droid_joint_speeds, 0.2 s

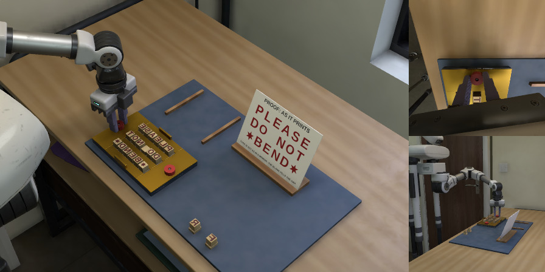R joints -76 105 101 119 82 73 -132, 645 132 43, 0 0 -100, 100 2 0, 24. Torso joints 600. Base. Camera -46 -636 1036, 56 41 -72, 59 -81 0

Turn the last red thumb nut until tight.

[0.00, 0.00, 0.00, 0.00, 0.00, 0.00, -0.02, 1.00, 0.000, 0.000, 0.000, 0.00]
